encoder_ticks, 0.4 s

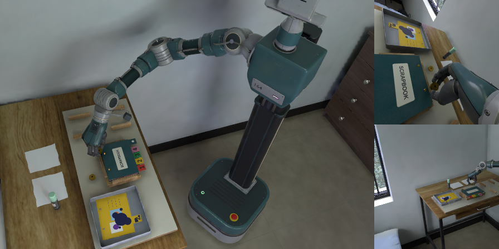R joints 27 58 -32 78 71 -47 -16, 574 -398 839, 0 -1 -100, 96 29 0, 19, tips 15 29 124, 24 63 125, 6 62 125, -10 41 58, -21 41 52. Torso joints 743. Base. Camera 1039 299 2010, -54 -35 -77, -64 76 10
2351,2710,1688,2933,2860,1512,1871,19,15,29,124,24,63,125,6,62,125,-10,41,58,-21,41,52,743,0,0,2048

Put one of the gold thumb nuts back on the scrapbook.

2306,2733,1694,2983,2852,1533,1908,4,15,36,122,24,59,124,6,59,124,-10,42,56,-21,42,50,743,0,0,2048
